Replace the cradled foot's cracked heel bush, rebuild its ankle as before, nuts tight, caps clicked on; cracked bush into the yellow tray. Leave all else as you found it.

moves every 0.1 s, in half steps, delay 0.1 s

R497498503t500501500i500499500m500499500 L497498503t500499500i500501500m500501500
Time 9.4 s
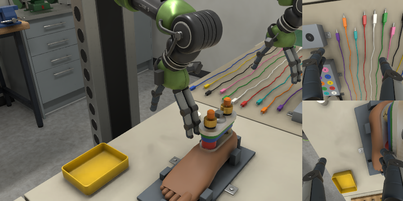C528 R509591397500600500560500420126t500425646i512574647m488574647e471504448 L597591463500600500440500580126t500575645i512426647m488426647e559504515

R499500502493500494500t500509500i500491500m500491500 L496496493494506500500t500491500i500509500m500509500
R499500504481500486500t500512500i500488500m500488500 L492492475485518502500t500488500i500512500m500512500
R493498509472500480500t500511500i500489500m500489500 L487490457476528504500t500489500i500511500m500511500
R488496513467500476500t500510499i500490499m500490499 L483486448472534505500t500489500i500511500m500511500
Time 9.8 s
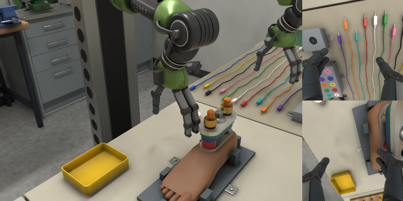C528 R509591397506600492560490420109t500436646i512562647m488562647e466512455 L597591459498600493446505584110t500564646i512437647m488437647e558505515

R480486519468500474500t500511500i500489500m500489500 L480484447472538505500t500489500i500511500m500511500
R472476526469500477500t500511500i500489500m500489500 L480484447472538503500t500489500i500511500m500511500
R470470519472510482500t500512500i500488500m500488500 L479482449472540503500t500489500i500511500m500511500
R476474497477524487500t500511500i500489500m500489500 L479482449472540503500t500489500i500511500m500511500
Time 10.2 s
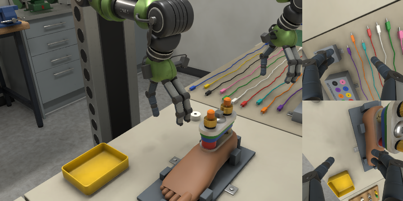C528 R506588400518595474556468424083t500449646i512549647m488549647e454523470 L593588450493597478466518592084t500551646i512450647m488450647e556506514

R484480477480536490500t500511500i500489500m500489500 L478480452474540503500t500489500i500511500m500511500
R486482467483544493500t500511500i500488500m500488500 L476480452475542501500t500489500i500511500m500511500
R486484467485546494500t500512500i500488500m500488500 L475480456477542502500t500489500i500512500m500512500
R484482469486548492500t500512500i500488500m500488500 L472478459477542500500t500488500i500512500m500512500
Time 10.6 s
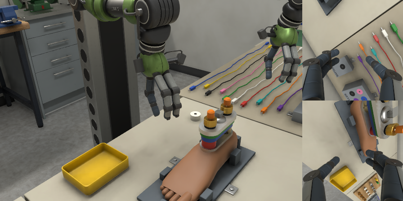C528 R503585395515591460536458417056t500463646i512536647m488536647e451525473 L590585441485593467488532594058t500538646i512463647m488463647e554507514

R483482472488548492500t500512500i500488500m500488500 L473478463477542500500t500488500i500512500m500512500
R480482476488548490500t500513500i500487500m500487500 L470478467477542500500t500487500i500513500m500513500
R481482478490546491500t500513500i500487500m500487500 L471478469478544498500t500487500i500513500m500513500
R479484480490546491500t500507498i500495499m500495499 L471478471480544499500t500493500i500506500m500506500
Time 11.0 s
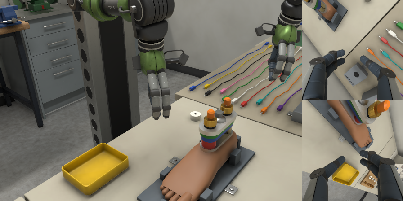C528 R500582390507587451510450414026t500478646i512521647m488521647e449526474 L585581434476588460511544589028t500523646i512478647m488478647e552508514

R480484482492548490500t500519493i500485495m500485495 L470478473480544497500t500488496i500509497m500509497
R479484486492548490500t500507498i500495498m500495498 L470480475480544497500t500495500i500505500m500505500
R478484490493548488500t500513495i500489496m500489496 L469480479482544497500t500489496i500509497m500509497
R477486492495548488500t500498502i500501501m500501501 L470482481483544495500t500480490i500516494m500516494
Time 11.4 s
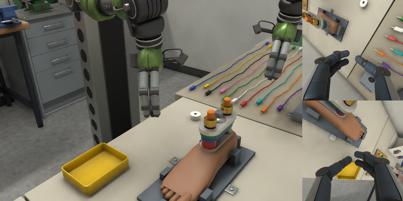C528 R497580387498584447483447417004t500491642i512512644m488512644e448526475 L580578429466584458534553578011t500513644i512486646m488486646e550509514

R477486494495548488500t500492504i500505503m500505503 L469482485483544495500t500496499i500503499m500503499
R478488496497548487500t500490504 L470484488483546493500t500508504i500495503m500495503
R479488500497548487500 L470484490485546494500i500492504m500492504
R481490503500546485500 L471486492486546492500
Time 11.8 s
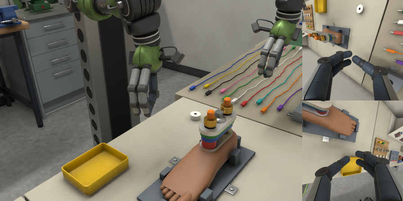C528 R493578385489584447456448427015t500484645i512516647m488516647e446527476 L574576427458582460555558561008t500512645i512487646m488487646e547510515

R480492505502546486500 L471486494486544492500
R481492507502546486500 L472488496486544490500
R481494509504548487500 L473488499488544490500
R482494514504548485500 L473492501489546489500
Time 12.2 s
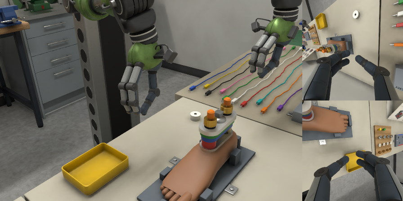C528 R489577386482586452434453441016t500483645i512516647m488516647e445528478 L570574426453581466571558539012t500515645i512486647m488486647e545512516

R484494514505546483500 L475492501489546489500
R487496517505546483500 L476494504489546487500
R488496520507544483500 L479494507491546487500
R490496520507546483500 L479496509491546487500
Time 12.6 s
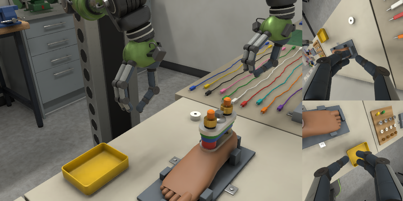C528 R487576389478589460416462460016t500483645i512516647m488516647e443528480 L566573426450583474583554515012t500515645i512486647m488486647e542513517

R492498523509544482500 L481496509492544485500
R494498523509544482500 L483498510492544485500
R496496524511544482500 L485498510492544483500
R497496526512544480500 L487500511492544483500
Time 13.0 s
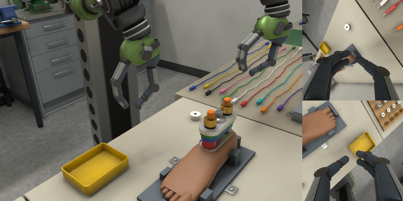C528 R486576393479593471405473482016t500483645i512516647m488516647e441529482 L563573427452586483588547490012t500515645i512486647m488486647e540515519

R499496527512544480500 L487498511493544481500
R501498527514542479500 L489498511495544482500
R503496526514542479500 L490500512495544482500
R505494526514542479500 L492500512495544480500
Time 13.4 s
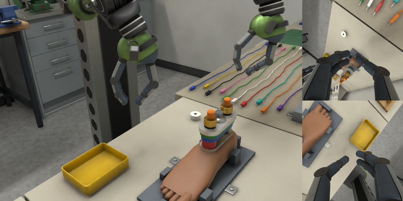C528 R486576397485597484401485505016t500483645i512516647m488516647e439530484 L561573429458591492586537466012t500515645i512486647m488486647e537517521

R509492527514542479500 L495500511495544480500
R509492527517540478500 L497500512496542478500
R510490525516536480500 L499500512496542478500
R509492521514532481500 L499500510496542478500
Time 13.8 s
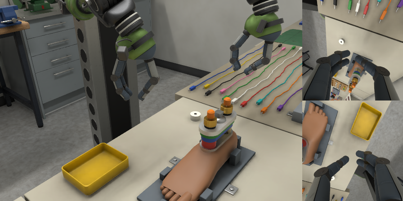C528 R488575401495600495404496528016t500483645i512516647m488516647e438530487 L560573431469595499579525444012t500515645i512486647m488486647e535519523

R508494517510522488500 L499498510496542476500
R506496510504512493500 L502498509496540476500
R503496505 L504496509497540474500
L506494508497540474500
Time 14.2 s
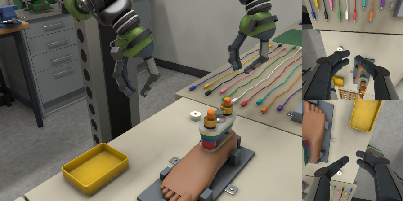C528 R489574403500600500407500537016t500483645i512516647m488516647e437530488 L561573432483598503566514426012t500515645i512486647m488486647e533521526

L505496505498532479500
hold
L499498502499508496500
L499498504
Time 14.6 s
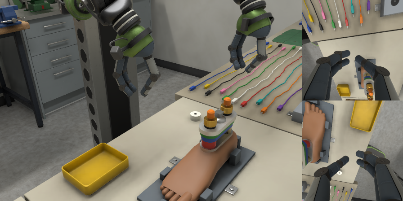C528 R489574403500600500407500537016t500483645i512516647m488516647e437530488 L562573432493600504555507417012t500515645i512486647m488486647e531522528

hold
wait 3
R499498504 L499498504
R498498506
L501498504
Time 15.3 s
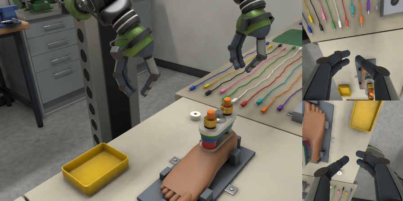C528 R489574403500600500407500537016t500483645i512516647m488516647e437531488 L562573433492600504555508417012t500515645i512486647m488486647e531522528

L501498504
hold
hold
hold
L501496502500508494500
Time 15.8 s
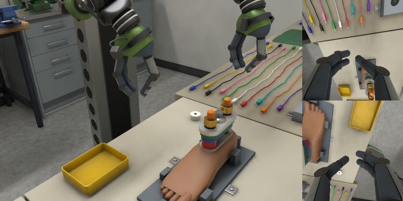C528 R489574404500600500407500537016t500483645i512516647m488516647e437531488 L562572433492600504555508417012t500515645i512486647m488486647e531522528

L501496502499514489500
L501496502499514489500
hold
hold
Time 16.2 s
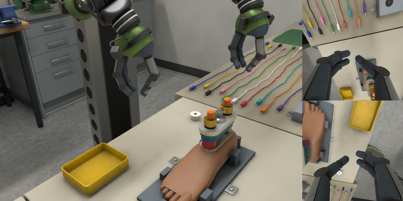C528 R489574404500600500407500537016t500483645i512516647m488516647e437531488 L562572433498600504550505413012t500515645i512486647m488486647e530523529

hold
R499496502 L499496502
R499488502e501490496 L499488502e501488498
R499472502e501474496 L499474502e501474498
R499460502e501460496 L499460504e501460498
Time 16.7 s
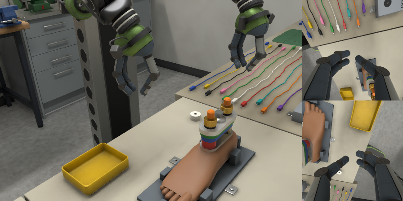C528 R489572404500600500407500537016t500483645i512516647m488516647e437529488 L562571433498600504549504413012t500515645i512486647m488486647e530521529

R499460504e501460496 L499460504e501458498
R499472504e501472498 L499472504e501472498
hold
R501496502
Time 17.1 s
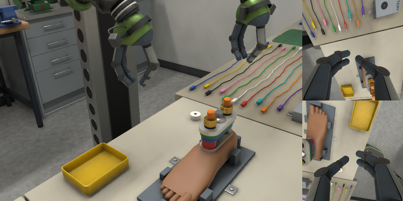C528 R489567404500600500407500537016t500483645i512516647m488516647e437524489 L562565433498600504549504413012t500515645i512486647m488486647e530516529

hold
hold
hold
hold
B500499501
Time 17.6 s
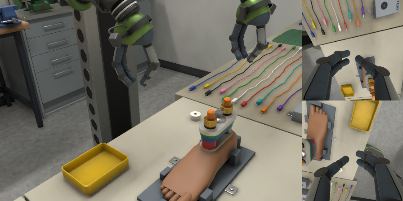C528 R489567404500600500407500537016t500483645i512516647m488516647e437524488 L562565433498600504549504413012t500515645i512486647m488486647e530516529

B502492503
B504482507
B507471511
B509462514
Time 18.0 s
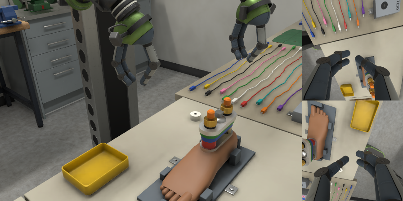C528 R489567401500600499407500536016t500483645i512516647m488516647e434524483 L562565432497600503551504414012t500515645i512486647m488486647e527516525

B512454517
B514447520
B515442522
B515439524
